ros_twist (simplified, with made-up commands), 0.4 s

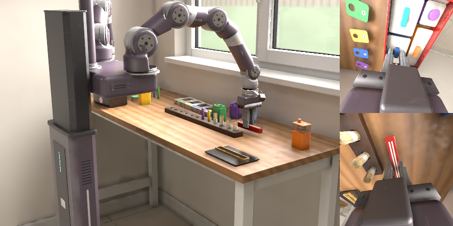R 517 -276 859, 0 0 -100, 100 -1 0, 19. L 311 590 931, 0 0 -100, -100 -9 0, 20. Base. Camera -745 -1576 1371, 54 81 -25, 83 -56 -1

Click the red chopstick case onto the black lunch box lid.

right_twist: {linear: {x: 0.003, y: 0.001, z: 0.203}, angular: {x: 0.00, y: 0.00, z: 0.00}}
right_gripper: {position: 0.000}
left_twist: {linear: {x: -0.001, y: 0.000, z: 0.056}, angular: {x: 0.00, y: 0.00, z: 0.00}}
left_gripper: {position: 0.020}
cmd_vel: {linear: {x: 0.000, y: 0.000}, angular: {z: 0.000}}
